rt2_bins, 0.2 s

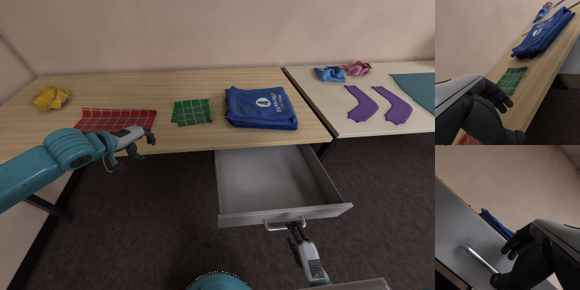R 274 -265 718, 76 -1 -65, 65 -1 76, 36, tips 15 21 124, 21 72 126, 4 72 125. L 537 195 902, 23 -11 -97, -87 43 -25, 43, tips 15 -18 124, 21 -76 126, 4 -76 125. Base. Head -6 49. Camera 157 -8 1330, 66 -7 -75, -10 -99 0

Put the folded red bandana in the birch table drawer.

0 127 129 156 129 135 131 152 128 128 128 128 129 128 128 129 128 126 127 128 128 129 126 140 128 128 128 128 128 128 128 128 128 128 128 128 128 128
